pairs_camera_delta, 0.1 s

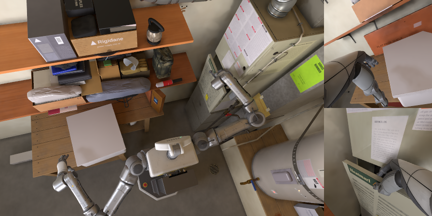R 417 -263 1472, -22 -16 96, 87 -48 12, 0, tips 18 47 133, 25 65 134, 6 59 134, -11 55 129. L -686 413 1411, -1 15 99, 54 83 -12, 104, tips 9 10 133, 25 -112 135, 6 -113 135, -11 -113 131. Camera 2460, 9 -37 -92

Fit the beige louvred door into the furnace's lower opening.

R: position x=-2 y=-3 z=+3 rotation rx=+0.3 ry=+0.8 rz=-0.2 thumb thumb_x=+13 thumb_y=+44 thumb_z=-30 index index_x=-2 index_y=-18 index_z=-8 middle middle_x=+0 middle_y=-12 middle_z=-5 ring ring_x=+0 ring_y=-7 ring_z=-3 | L: position x=-1 y=+1 z=+0 rotation rx=+0.1 ry=+0.0 rz=+0.0 thumb thumb_x=+0 thumb_y=-1 thumb_z=+0
